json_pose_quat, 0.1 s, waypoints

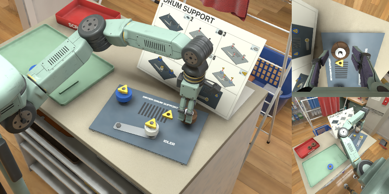R 619 -400 80, 0 0 -100, -96 -28 0, 67. Base. Camera -75 -801 980, 52 44 -73, 65 -76 0
{"arm": {"position": [0.619, -0.400, 0.080], "rotation": [0.000, -0.800, 0.600, 0.000], "gripper": 0.067}, "base": [0.000, 0.000, 0.000]}

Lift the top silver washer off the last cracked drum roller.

{"arm": {"position": [0.619, -0.399, 0.078], "rotation": [0.001, -0.797, 0.605, 0.002], "gripper": 0.020}, "base": [0.001, 0.000, -0.001]}
